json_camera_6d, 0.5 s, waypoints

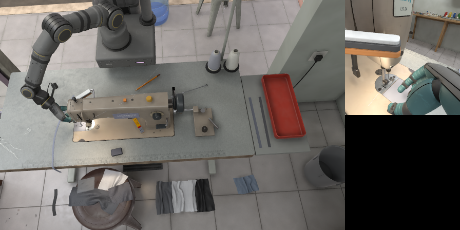R -459 3 1272, 59 13 80, 30 88 -37, 13, tips 13 21 105, 13 57 105, 5 36 62. Base. Camera 1942, -2 -42 -91
{"arm": {"position": [-0.459, 0.003, 1.272], "rotation": [0.752, -0.455, -0.476, 0.299, 0.880, -0.369], "gripper": 0.013, "thumb": [0.013, 0.021, 0.105], "index": [0.013, 0.057, 0.105], "middle": [0.005, 0.036, 0.062]}, "base": [0.000, 0.000, 0.000]}

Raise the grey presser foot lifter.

{"arm": {"position": [-0.450, -0.012, 1.273], "rotation": [0.556, -0.355, -0.752, 0.009, 0.907, -0.422], "gripper": 0.014, "thumb": [0.013, 0.020, 0.105], "index": [0.013, 0.058, 0.105], "middle": [0.005, 0.036, 0.062]}, "base": [0.000, 0.000, 0.000]}
